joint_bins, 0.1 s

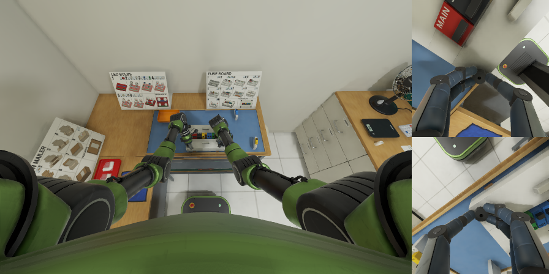R joints -19 21 53 -26 -104 -42, 513 -123 94, 0 1 -100, 48 88 1, 14, tips 0 -17 144, 12 14 145, -12 15 146. L joints -7 21 54 25 -105 40, 511 121 96, 1 1 -100, -84 -54 -1, 14, tips 0 17 144, 12 -14 145, -12 -16 145. Torso joints 841. Base. Head 0 63. Camera 97 0 1027, 45 0 -89, 0 -100 0

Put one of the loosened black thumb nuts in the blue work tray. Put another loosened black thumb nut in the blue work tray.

127 119 140 120 148 95 0 128 128 128 128 128 128 128 128 128 130 119 141 138 148 161 0 128 128 128 128 128 128 128 128 128 128 128 128 128 128 128
